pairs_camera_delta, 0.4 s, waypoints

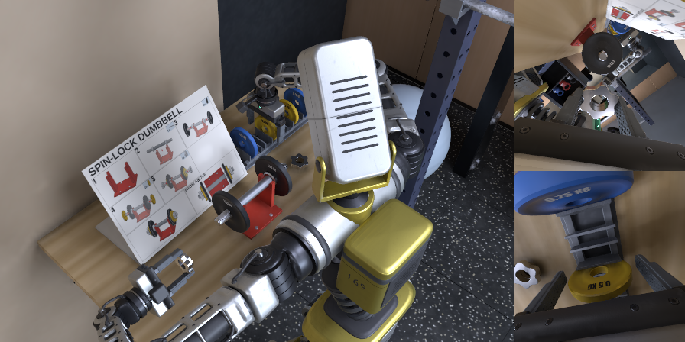R 26 -130 1693, 0 67 75, -74 -51 45, 110. L -174 218 1285, 67 -55 50, -41 -83 -37, 51. Base. Camera 1228, 0 -67 -75

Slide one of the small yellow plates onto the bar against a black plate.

R: position x=-1 y=+1 z=-1 rotation rx=+0.0 ry=-0.4 rz=-0.3 | L: position x=+0 y=+0 z=+0 rotation rx=+0.1 ry=+0.0 rz=+0.0 grip=-10 | base forward=+0 left=+0 turn_left=+0.0
